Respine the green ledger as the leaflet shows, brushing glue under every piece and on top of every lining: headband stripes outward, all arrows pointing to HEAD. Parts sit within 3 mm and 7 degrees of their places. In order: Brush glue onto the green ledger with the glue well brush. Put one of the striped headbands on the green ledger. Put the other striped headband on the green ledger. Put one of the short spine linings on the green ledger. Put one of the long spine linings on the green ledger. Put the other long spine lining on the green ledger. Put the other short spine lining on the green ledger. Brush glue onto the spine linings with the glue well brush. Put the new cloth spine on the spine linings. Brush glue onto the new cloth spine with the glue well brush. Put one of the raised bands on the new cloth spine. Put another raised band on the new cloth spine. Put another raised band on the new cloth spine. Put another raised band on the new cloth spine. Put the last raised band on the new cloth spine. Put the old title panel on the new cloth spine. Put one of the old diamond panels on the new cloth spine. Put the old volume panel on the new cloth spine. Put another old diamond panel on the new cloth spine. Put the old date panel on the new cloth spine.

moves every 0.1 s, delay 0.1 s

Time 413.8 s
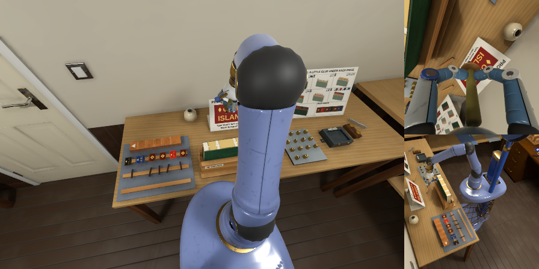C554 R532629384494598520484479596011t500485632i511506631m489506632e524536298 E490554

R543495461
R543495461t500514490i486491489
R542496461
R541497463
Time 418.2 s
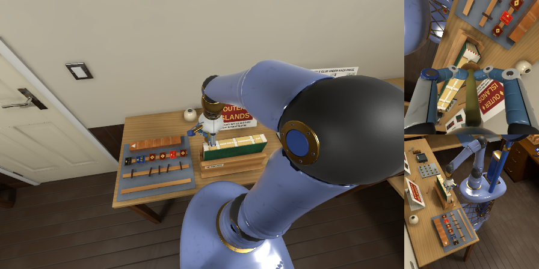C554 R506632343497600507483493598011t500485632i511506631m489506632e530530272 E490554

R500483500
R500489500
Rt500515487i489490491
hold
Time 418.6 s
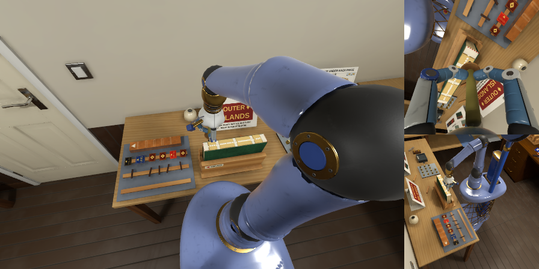C554 R506625343497600507483493598011t500485632i511506631m489506632e532530269 E490554

hold
R498499508
R495499518501500500500
R491502531
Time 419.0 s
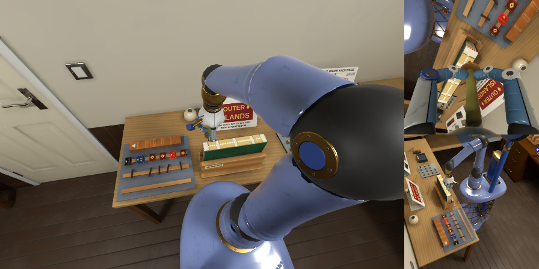C554 R506625344497600507483493598011t500485632i511506631m489506632e531530270 E490554

R488506541502500500500
R486511547502500501500
R485514549502500501500
R485517549503500501500e474514541
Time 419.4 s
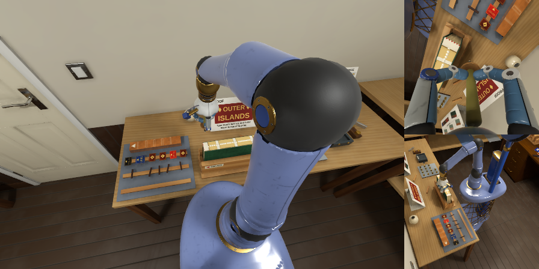C554 R501627359497600508483492598011t500485632i511506631m489506632e524532283 E490554

R486520548
R486522547503500501500
R487524547503500501500
R486524547504500501500
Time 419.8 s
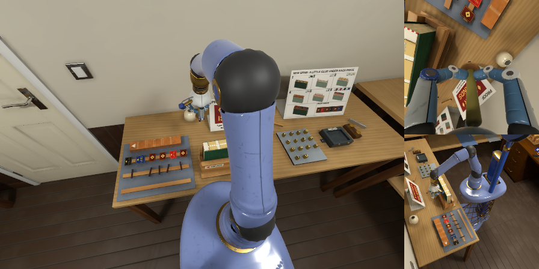C554 R496635379496599510484490598011t500485632i511506631m489506632e514539302 E490554

R485524547
R486524547503500501500
R487524547503500501500
R486524547504500502500
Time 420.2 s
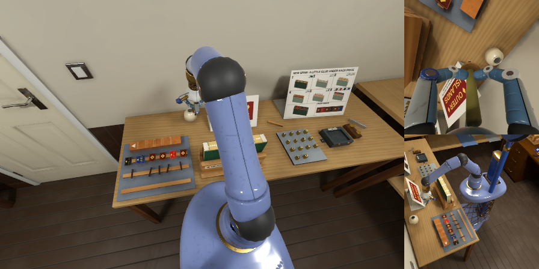C554 R490645399496599512484487598011t500485632i511506631m489506632e507551318 E490554

R486524546
R486524547503500501500i489491492m514487487
R487525546503500501500
R489530537503500501500
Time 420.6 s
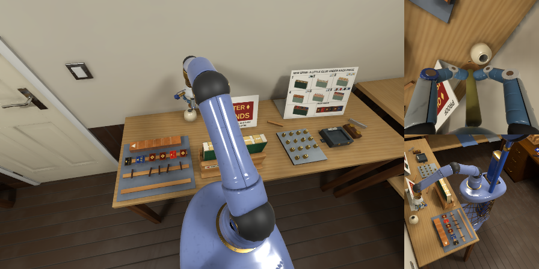C554 R484655418495599515484484597011t500485632i511506631m489506632e504569333 E490554

R492536526503500501500
R495538515
R497537508
R499530505
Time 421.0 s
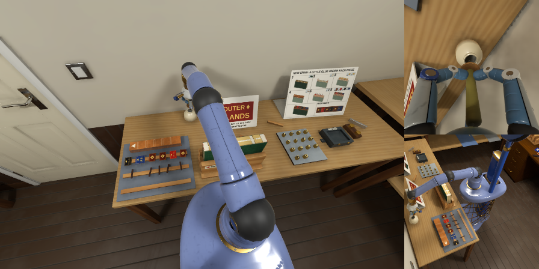C554 R481669430494598517484482597011t500485632i511506632m489505632e503588343 E490554

R500522503
R500511502
hold
hold
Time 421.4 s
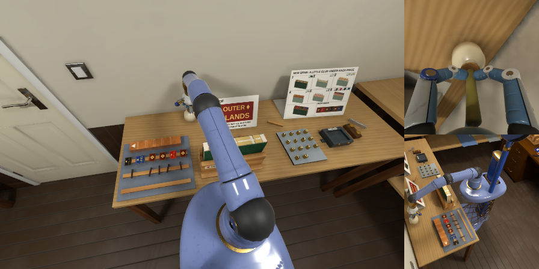C554 R480679432494598518484481597011t500485632i511506632m489505632e503594345 E490554

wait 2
Rt500512491i492493494m511491491
Rt500504497i497498498m504496497
Rt500499500i501500500m499500500
Rt500499500i501501500m499501500
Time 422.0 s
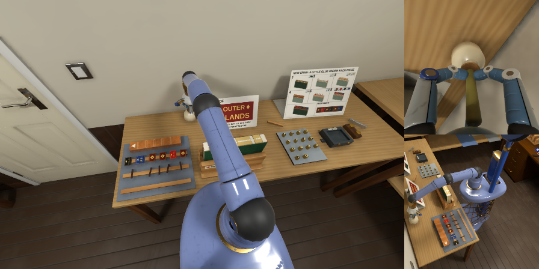C554 R480679432494598518484481597012t500484632i512506632m488506632e503594345 E490554

Rt500498500i501501500m499501500
Rt500498500i502501500m498501500
Rt500494500i506503500m494503500
Rt500490500i510506500m490506500
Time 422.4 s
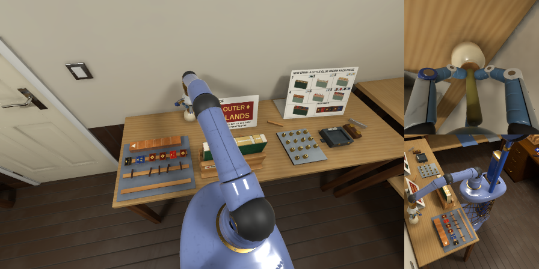C554 R480679432494598518484481597017t500481633i513507632m486507632e503594345 E490554

Rt500493500m491506500
hold
hold
hold
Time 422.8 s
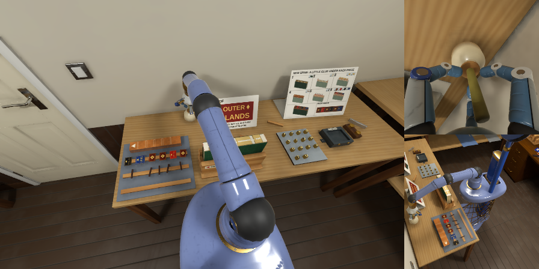C554 R480678432494598518484481597037t500473633i523513632m477513632e503594345 E490554

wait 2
R500491500t500498500i502502500m498501500
R500480500t500493502i507504503m494504503
R500466500t500490507i511506509m490506509
R500456499t500486513i511506512m490506512
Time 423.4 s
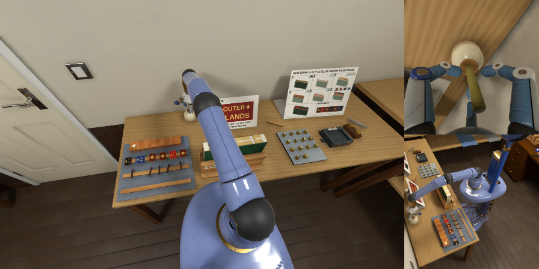C554 R480675432494598518484481597043t500471633i525514633m474514633e503592344 E490554

R498450497t500484510i515509510m485509510
R493452493499500500500t500486506i513508506m487508506
R482466481497500499500t500491502
R472483469496500498500t500496500i504502501
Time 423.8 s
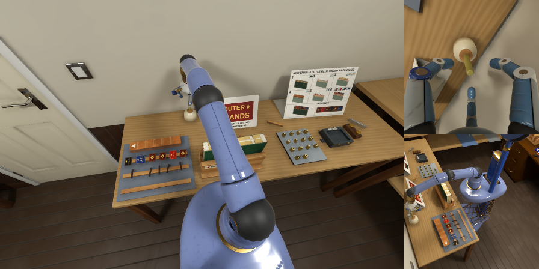C554 R479656430493598518484481597081t500452647i542524646m458524646e503583341 E490554

R465498462496500498500t500498500
R465506460496500499500t500499500
R466513461496500499500
R467517463496500499500
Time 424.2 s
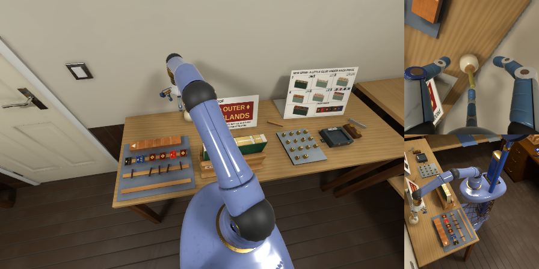C554 R466653416495599513484486598090t500448647i546526647m454527647e496574333 E490554

R467522464496500498500
R468524465496500498500
R469526465496500499500e478505487
R469526465496500499500
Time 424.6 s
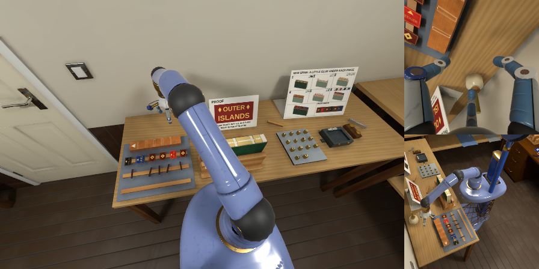C554 R452662401498600508484492598090t500447647i546526647m454527647e488572327 E490554

R469526465496500499500
R470526466497500499500
R472525468497500499500
R475524471497500499500
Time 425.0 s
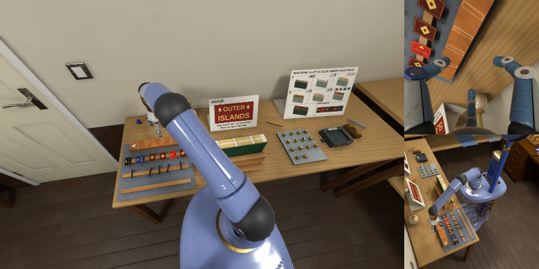C554 R439673386499600503484497599090t500447647i546526647m454527647e479576322 E490554

R483521481
R492518491
R498510498
hold
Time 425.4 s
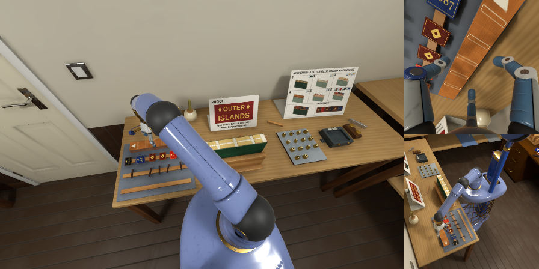C554 R432682378500600500484500599090t500447647i546526647m454527647e474580320 E490554

R500500500
hold
R500501500
R500507499
R501515498
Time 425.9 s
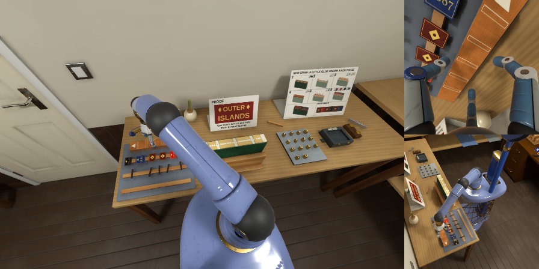C554 R432683378500600500484500599090t500447647i546526647m454527647e473581320 E490554

R501518498
R501517499
R500510500
hold
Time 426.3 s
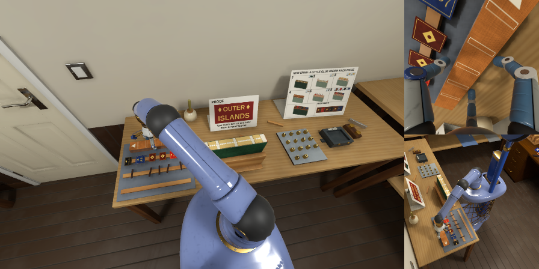C554 R432690377500600500484500599090t500447647i546526647m454527647e472584321 E490554

hold
R501500500
Rt500502500i498499500m502499500
Rt500508500i493496500m507496500
Rt500502500i499500500m501499500
Rt500504499i494497499m506496499
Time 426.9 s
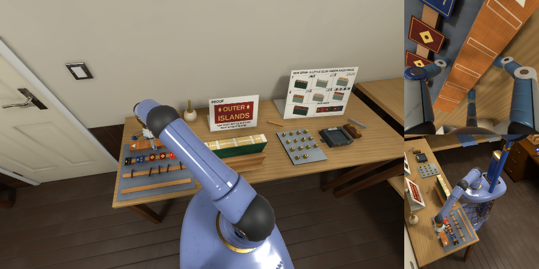C554 R432691377500600500484500599082t500452647i543524647m458525647e472585321 E490554

Rt500502500i498499500m502499500
Rt500505499i496497499m504498499
Rt500505498i496498498m504498498
Rt500503500i496497500m504497500
Rt500506500i492495500m508495500
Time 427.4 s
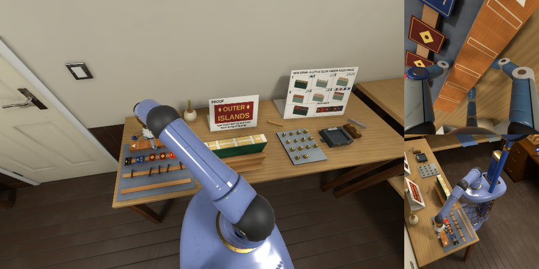C554 R432691377500600500484500599075t500455646i539523646m461523646e472585321 E490554

Rt500509500i489493499m510493499
Rt500509499m510494498
Rt500511499i490493498m510493498
Rt500511498
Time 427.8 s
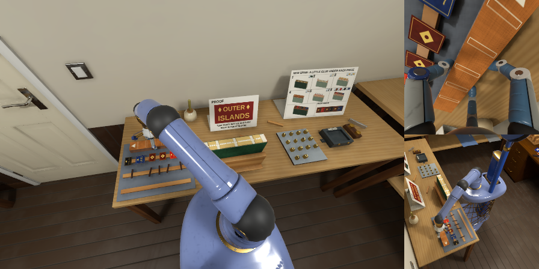C554 R432691377500600500484500599067t500455647i533522646m467522646e472585321 E490554

hold
hold
R500489500
R502478500
R512467498
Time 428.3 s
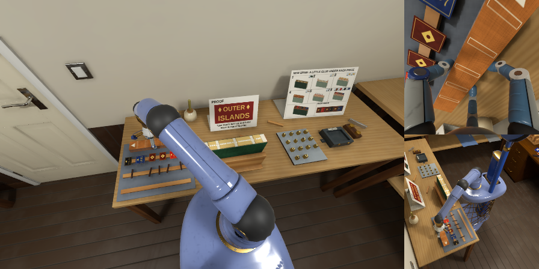C554 R432688377500600500484500599065t500455647i532522646m468522646e473584321 E490554

R524463495
R537463493499500500500
R545467492
R548469491
